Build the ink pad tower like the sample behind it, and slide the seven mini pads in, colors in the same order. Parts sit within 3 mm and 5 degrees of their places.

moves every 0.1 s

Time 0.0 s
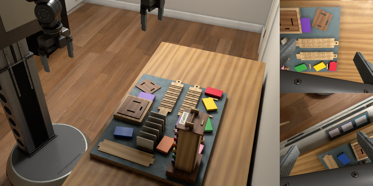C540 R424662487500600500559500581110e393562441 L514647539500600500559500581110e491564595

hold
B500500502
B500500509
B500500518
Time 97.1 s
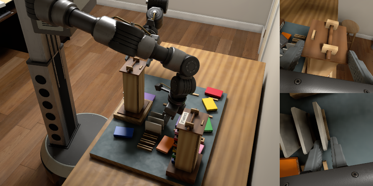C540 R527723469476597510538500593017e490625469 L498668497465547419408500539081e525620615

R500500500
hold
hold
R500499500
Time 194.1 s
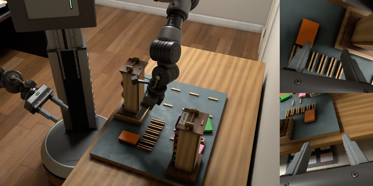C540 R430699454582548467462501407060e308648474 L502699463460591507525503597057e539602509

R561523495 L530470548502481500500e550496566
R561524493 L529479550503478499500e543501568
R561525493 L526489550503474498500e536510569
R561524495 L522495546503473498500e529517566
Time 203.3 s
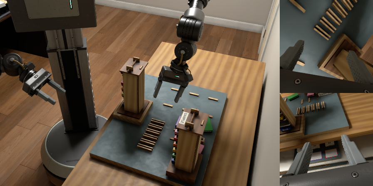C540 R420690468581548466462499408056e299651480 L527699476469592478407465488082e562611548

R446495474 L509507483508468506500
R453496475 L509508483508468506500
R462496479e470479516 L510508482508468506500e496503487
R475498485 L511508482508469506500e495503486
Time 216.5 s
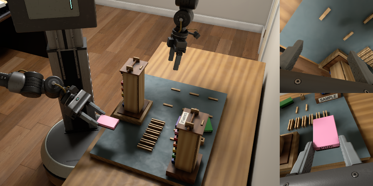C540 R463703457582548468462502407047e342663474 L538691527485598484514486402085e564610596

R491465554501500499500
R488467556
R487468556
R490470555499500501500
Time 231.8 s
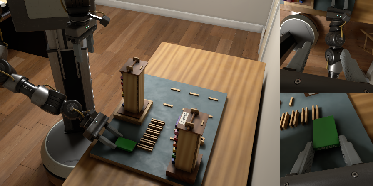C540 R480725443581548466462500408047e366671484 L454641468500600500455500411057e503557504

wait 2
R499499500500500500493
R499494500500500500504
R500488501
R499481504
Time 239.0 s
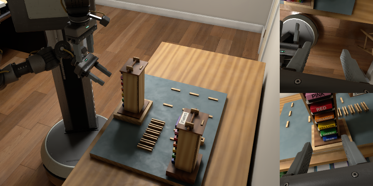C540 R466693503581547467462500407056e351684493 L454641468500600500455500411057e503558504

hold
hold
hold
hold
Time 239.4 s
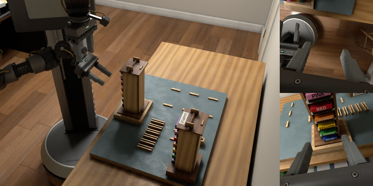C540 R466693503581547466462500407056e351684493 L454641468500600500455500411057e503558504

done
